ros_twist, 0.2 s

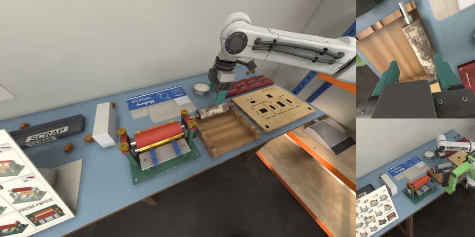R 802 -147 152, 0 1 -100, 95 -31 0, 66. Base. Head -25 50. Camera 512 162 471, 58 -27 -76, -43 -91 0

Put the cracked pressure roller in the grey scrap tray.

twist: {linear: {x: 0.035, y: -0.067, z: -0.050}, angular: {x: -0.04, y: 0.01, z: 0.87}}
gripper: {position: 0.066}
cmd_vel: {linear: {x: 0.000, y: 0.000}, angular: {z: 0.00}}
head: {pan: 0.00, tilt: 0.00}
